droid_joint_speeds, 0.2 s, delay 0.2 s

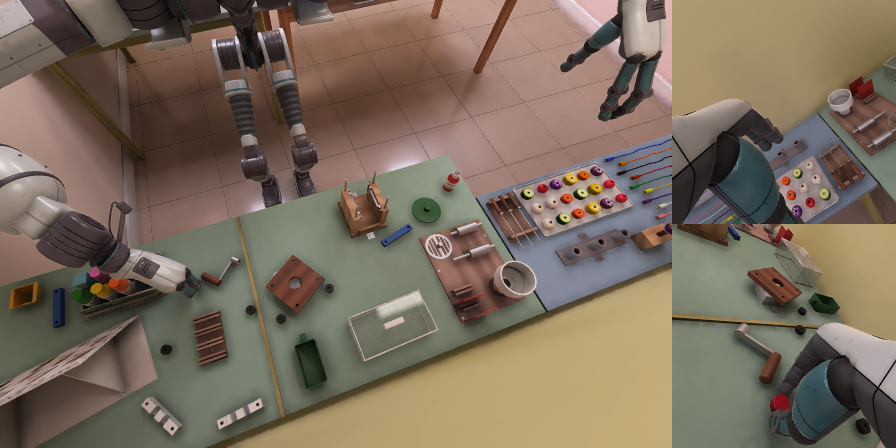R joints 118 72 -98 113 91 -40 -14, 678 -295 21, 1 0 -100, 63 78 1, 10, tips 22 38 154, 23 81 156, 9 54 93. L joints 100 99 -47 102 94 -70 6, 598 660 324, 0 0 -100, -100 0 0, 119, tips 22 14 152, 30 -130 154, 6 -130 154. Torso joints 294. Base. Camera 957 13 767, -41 12 -91, 27 96 0

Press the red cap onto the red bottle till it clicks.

[0.04, 0.02, 0.04, 0.04, 0.02, -0.07, 0.03, 1.00, 0.000, 0.016, -0.008, 0.000, -0.020, -0.010, 0.000, -0.002, -0.015, 0.00, 0.01, 0.00, 0.00, 0.01, 0.01, -0.01, 0.00, 0.000, 0.000, 0.000, 0.000, 0.000, 0.000, 0.000, 0.000, 0.000, 0.000, 0.000, 0.000, 0.00]
